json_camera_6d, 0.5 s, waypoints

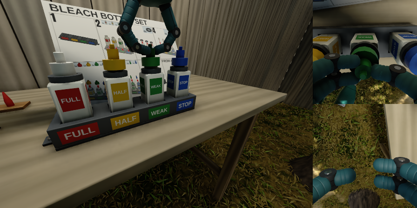R 260 -168 110, -1 91 42, -34 -40 85, 20, tips 0 -19 129, 12 18 131, -12 18 131. L -11 -104 239, 0 91 41, 91 -17 38, 11, tips 0 15 129, 12 -14 130, -12 -13 130. Base. Head 0 25. Camera 147, 0 -91 -42
{"right": {"position": [0.260, -0.168, 0.110], "rotation": [-0.940, 0.136, -0.314, -0.342, -0.397, 0.852], "gripper": 0.020, "thumb": [0.000, -0.019, 0.129], "index": [0.012, 0.018, 0.131], "middle": [-0.012, 0.018, 0.131]}, "left": {"position": [-0.011, -0.104, 0.239], "rotation": [-0.418, -0.374, 0.828, 0.909, -0.173, 0.380], "gripper": 0.011, "thumb": [0.000, 0.015, 0.129], "index": [0.012, -0.014, 0.130], "middle": [-0.012, -0.013, 0.130]}, "base": [0.000, 0.000, 0.000], "head": [-0.001, 0.428]}

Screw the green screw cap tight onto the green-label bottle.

{"right": {"position": [0.260, -0.168, 0.110], "rotation": [-0.940, 0.136, -0.314, -0.342, -0.398, 0.851], "gripper": 0.020, "thumb": [0.000, -0.019, 0.130], "index": [0.012, 0.018, 0.131], "middle": [-0.012, 0.018, 0.131]}, "left": {"position": [-0.011, -0.102, 0.238], "rotation": [0.641, -0.316, 0.699, 0.767, 0.260, -0.586], "gripper": 0.000, "thumb": [0.000, 0.009, 0.126], "index": [0.012, -0.009, 0.129], "middle": [-0.012, -0.009, 0.128]}, "base": [0.000, 0.000, 0.000], "head": [-0.001, 0.429]}
